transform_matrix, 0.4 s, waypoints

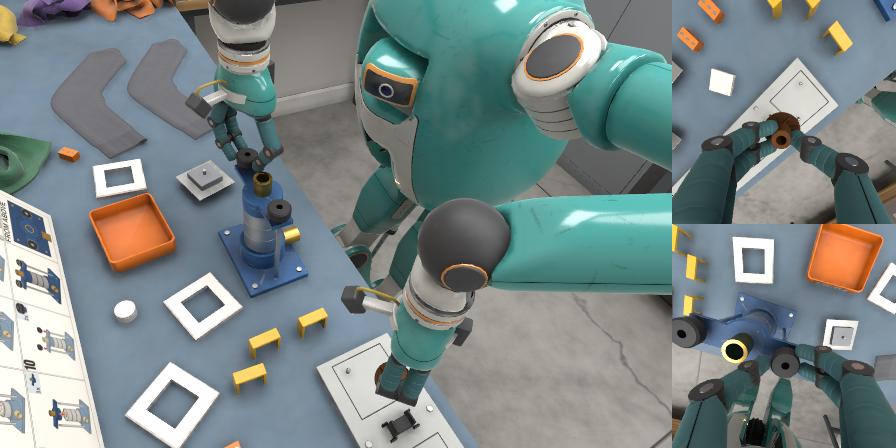R 391 48 175, 0 -1 -100, 41 -91 0, 27, tips 0 -23 145, 12 20 146, -12 22 146. L 335 398 122, 0 0 -100, -70 -71 0, 11, tips 0 14 145, 12 -15 146, -12 -14 146. Base. Camera 560 542 629, -38 -55 -75, -88 45 12
right matrix: 0.914 0.406 -0.003 0.391 0.406 -0.914 -0.006 0.048 -0.005 0.004 -1.000 0.175; gripper: 0.027; thumb: 0.000 -0.023 0.145; index: 0.012 0.020 0.146; middle: -0.012 0.022 0.146
left matrix: 0.712 -0.702 -0.005 0.335 -0.702 -0.712 -0.001 0.398 -0.003 0.004 -1.000 0.122; gripper: 0.011; thumb: 0.000 0.014 0.145; index: 0.012 -0.015 0.146; middle: -0.012 -0.014 0.146
base: 0.000 0.000 0.000

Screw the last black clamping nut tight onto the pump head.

right matrix: 0.473 0.881 -0.006 0.389 0.881 -0.473 0.003 0.049 -0.001 -0.006 -1.000 0.175; gripper: 0.030; index: 0.012 0.023 0.146; middle: -0.012 0.023 0.146
left matrix: 0.702 -0.712 -0.002 0.335 -0.712 -0.702 -0.003 0.398 0.001 0.004 -1.000 0.123; gripper: 0.000; thumb: 0.000 -0.002 0.138; index: 0.012 -0.003 0.142; middle: -0.012 -0.004 0.142
